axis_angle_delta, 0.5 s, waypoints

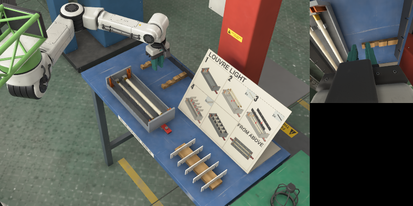R 804 -291 926, -1 0 -100, 86 -52 -1, 22. Base. Camera -341 -747 2061, 61 25 -75, 37 -93 -1

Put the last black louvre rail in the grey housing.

position: 12.6 -3.5 -1.8; rotation: -0.25 -0.96 0.09 0.4
base: 0.0 0.0 0.0
